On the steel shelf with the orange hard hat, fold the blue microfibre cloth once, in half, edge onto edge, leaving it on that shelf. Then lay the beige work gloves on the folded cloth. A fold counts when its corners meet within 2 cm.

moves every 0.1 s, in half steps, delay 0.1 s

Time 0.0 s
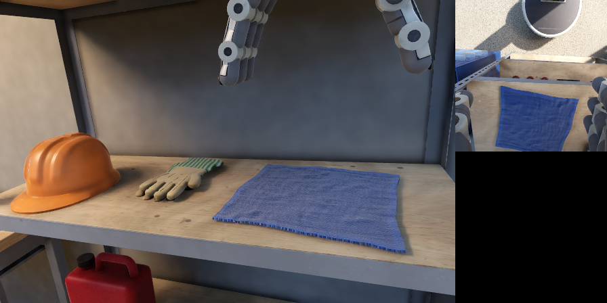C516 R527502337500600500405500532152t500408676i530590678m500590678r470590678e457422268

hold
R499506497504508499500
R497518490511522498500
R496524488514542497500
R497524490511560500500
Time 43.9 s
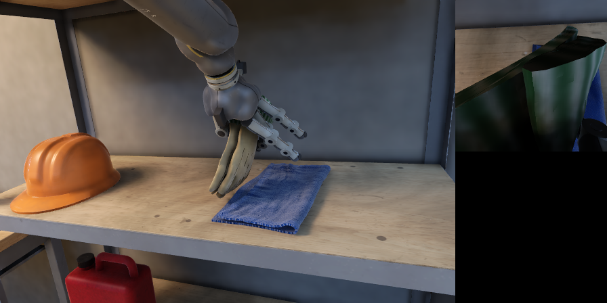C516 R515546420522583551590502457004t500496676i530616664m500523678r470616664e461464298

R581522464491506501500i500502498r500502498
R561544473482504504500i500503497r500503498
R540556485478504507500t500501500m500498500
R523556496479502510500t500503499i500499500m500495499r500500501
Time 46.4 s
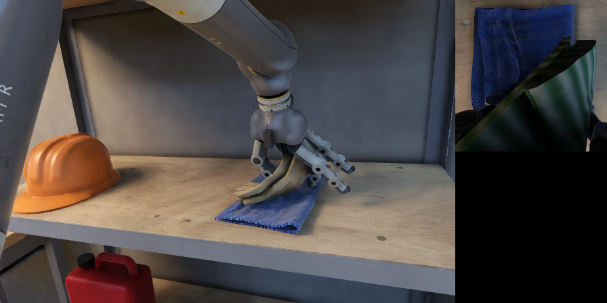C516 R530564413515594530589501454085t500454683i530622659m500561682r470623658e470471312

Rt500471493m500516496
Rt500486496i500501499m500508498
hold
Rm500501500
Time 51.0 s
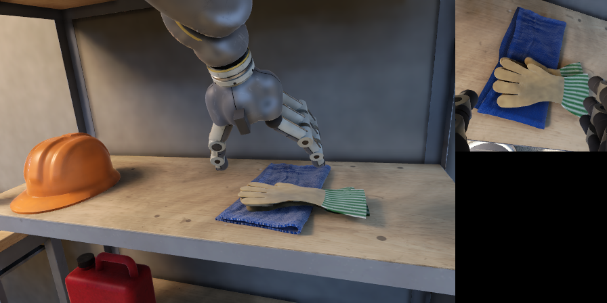C516 R518541384525584549597476491149t500414677i530586679m500586679r470585679e457459267

R525516513469442480500t500502498i500497499m500497499r500497499
R527516514468442482500t500503499i500497500m500498500r500498500
R528518517468440484500t500500501i500499500m500499500r500499500
R532522518468440488500t500504502i500497501m500496501r500496501
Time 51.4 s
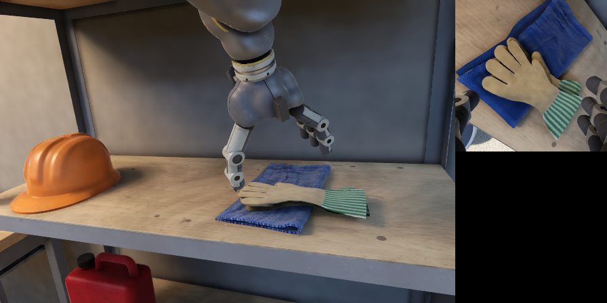C516 R523545387518591537585467541140t500417676i530580678m500580678r470580678e460460283

R534522519469440493500t500500501i500501500m500499500r500499500
R537524522469440497500t500504501i500498501m500498501r500497501
R540526523468444501500t500507501i500496501m500497501r500497501
R535524521473456505500t500500499i500501500m500500499r500499500
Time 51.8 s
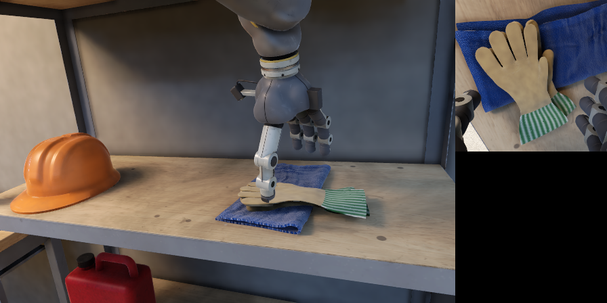C516 R530550391510597522559476577137t500418677i530580679m500579679r470578678e465464297

R526516516481470506500t500503500i500499500m500498500r500498500
R513506505490486503500t500496498i500503499m500503499r500502499
Rt500502500i500499500m500499500r500500499
Rt500498499i500500499m500501500r500502499
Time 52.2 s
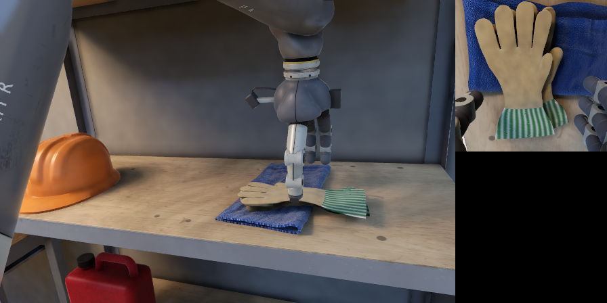C516 R536554394503600508539492592134t500421677i530579679m500578678r470577679e473472311

hold
R499504502500500500500r500502500
R492518504495500502500
R485534505490502503500
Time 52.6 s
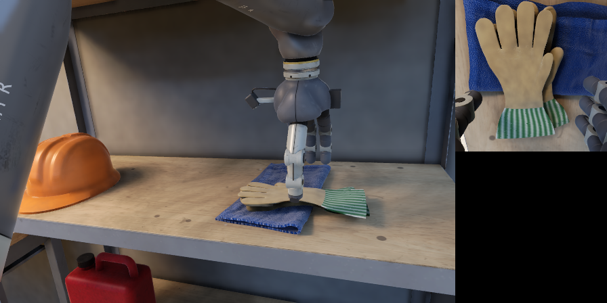C516 R535554394503600508539492592135t500420676i530578678m500578678r470578678e473472313

R485544505490502503500
R490544503493502502500
R496534501
R497524501499500502500
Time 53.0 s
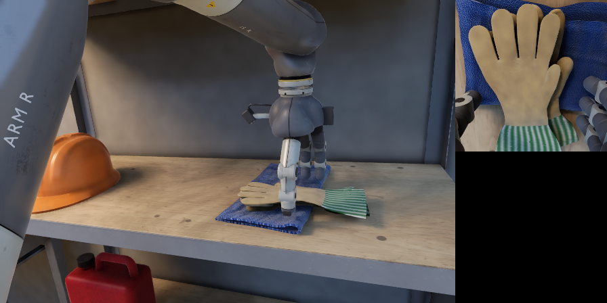C516 R533562394501600502540498591135t500420676i530578678m500578678r470579678e473475316

R498512499
hold
R500498500
hold
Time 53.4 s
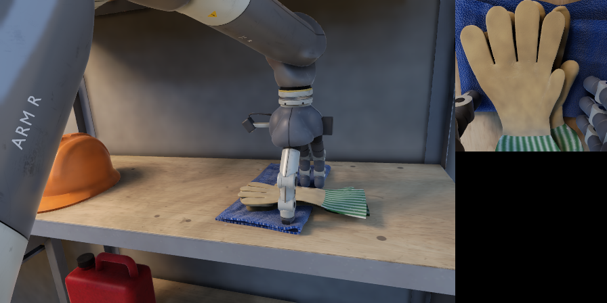C516 R532566394500600501540499591135t500420676i530578678m500578678r470579678e473475317

hold
Rt500505500i500495500m500496500r500495500
Rt500512500i500488500m500489500r500488500
Ri500488500m500489500r500488500
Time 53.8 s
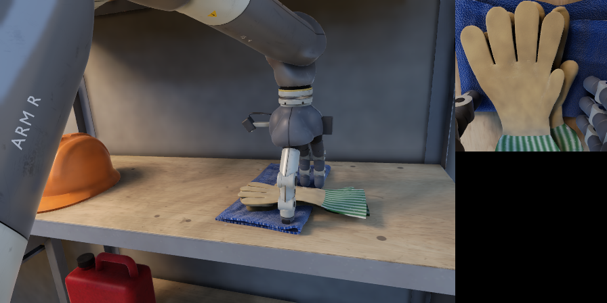C516 R532566395500600501540499591132t500422676i530576678m500577678r470577678e473475317

Rt500509500i500488500m500489500r500488500
Ri500488500m500489500r500487500
Rt500504500i500488500m500489500r500487500
Rt500506500i500488500m500489500r500487500
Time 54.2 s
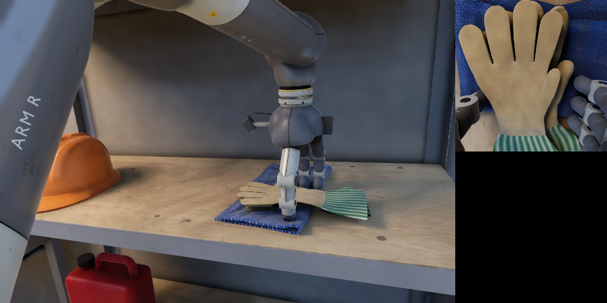C516 R532566395500600501540499591110t500431676i530563678m500564678r470564678e473475317

Rt500508499i500488500m500489499r500487500
Rt500509500i500488500m500488500r500488500
Rt500510500i500488500m500488500r500488500
Rt500511500i500488500m500488500r500488500
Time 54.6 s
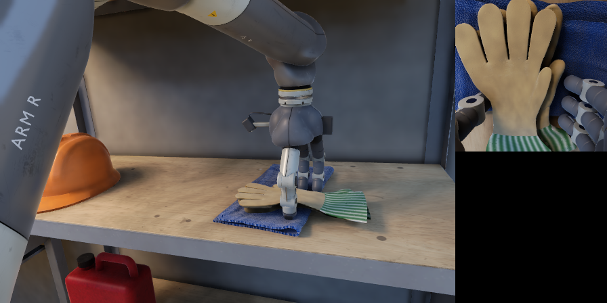C516 R532566395500600501540499591088t500438676i530549678m500549678r470549678e473475317

Rt500511500i500488500m500488500r500488500
Rt500511500i500488500m500488500r500488500
Rt500499500i500488500m500488500r500488500
Ri500487500m500488500r500488500
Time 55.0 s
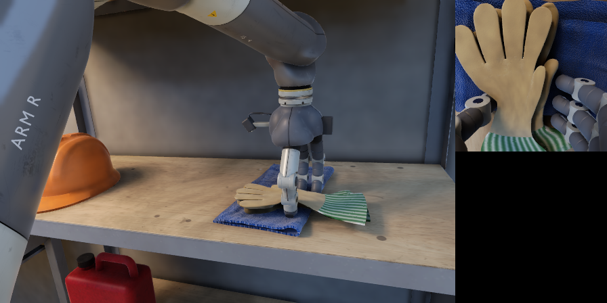C516 R532566395500600501540499591071t500445676i530540678m500538678r470540678e473475317

Ri500487500m500488500r500487500
Rt500504500i500499499m500500499r500499499
Rt500512500i500499499m500500499r500499499
Rt500517499i500498498m500498498r500497498
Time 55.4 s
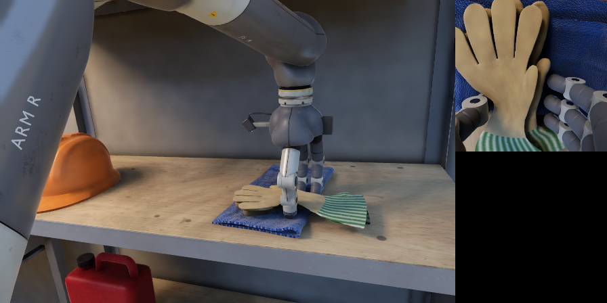C516 R532566395500600501540499591066t500439676i530530679m500528679r470531679e473475317

Rt500516499i500495498
hold
Rt500511500i500494499m500495500r500494499
Rt500510499i500494499r500493499
